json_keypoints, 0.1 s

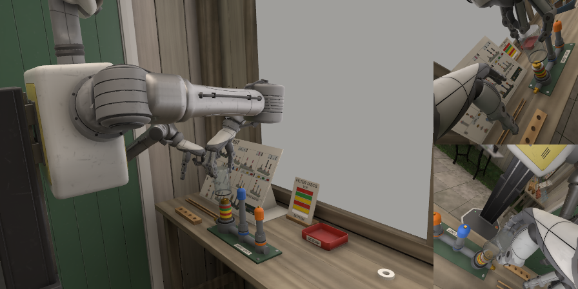R 509 108 231, 1 0 -100, -100 -4 -1, 51, tips 13 17 134, 26 84 135, 7 84 136, -11 47 60. L 502 271 182, 4 -3 -100, -86 50 -5, 104, tips 9 10 133, 26 -112 135, 6 -113 135, -11 -43 71. Base. Camera -111 -901 585, 50 84 -21, 85 -53 -7
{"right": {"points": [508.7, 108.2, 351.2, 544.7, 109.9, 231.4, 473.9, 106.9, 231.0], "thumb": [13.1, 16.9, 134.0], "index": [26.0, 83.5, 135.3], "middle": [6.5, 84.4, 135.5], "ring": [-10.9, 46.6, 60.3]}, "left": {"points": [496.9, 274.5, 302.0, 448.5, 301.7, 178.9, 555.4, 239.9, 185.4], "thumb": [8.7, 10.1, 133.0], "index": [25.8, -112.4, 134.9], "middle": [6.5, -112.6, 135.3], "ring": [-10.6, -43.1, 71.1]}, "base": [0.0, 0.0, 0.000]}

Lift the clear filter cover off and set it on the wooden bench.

{"right": {"points": [479.7, 77.5, 358.2, 508.1, 73.5, 238.4, 452.5, 81.5, 238.1], "thumb": [11.1, 38.9, 129.0], "index": [24.6, 72.8, 134.1], "middle": [7.5, 73.4, 132.5], "ring": [-10.9, 46.7, 60.3]}, "left": {"points": [496.9, 273.7, 302.4, 448.5, 301.2, 179.4, 555.5, 239.3, 185.7], "thumb": [8.8, 10.0, 133.1], "index": [25.9, -112.5, 134.8], "ring": [-10.5, -42.9, 71.3]}, "base": [0.0, -0.1, 0.000]}
